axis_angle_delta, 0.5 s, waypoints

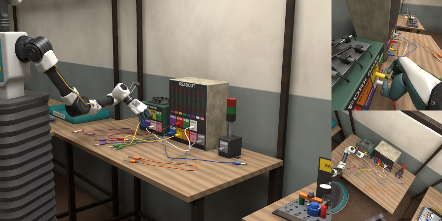R 491 -518 944, 46 -26 -85, -50 -87 0, 12, tips 17 27 107, 17 66 108, 6 43 74, -10 41 66, -22 40 59. Base. Camera -1393 -1387 1435, 91 37 -21, 38 -93 0

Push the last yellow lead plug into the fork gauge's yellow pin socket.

position: -1.0 0.5 1.2; gripper: 1.2; thumb: 0.0 0.0 0.0; index: 0.0 0.0 0.0; middle: 0.0 0.0 0.0; ring: 0.0 0.0 0.0; little: 0.0 -0.1 0.0
base: 0.0 0.0 0.0
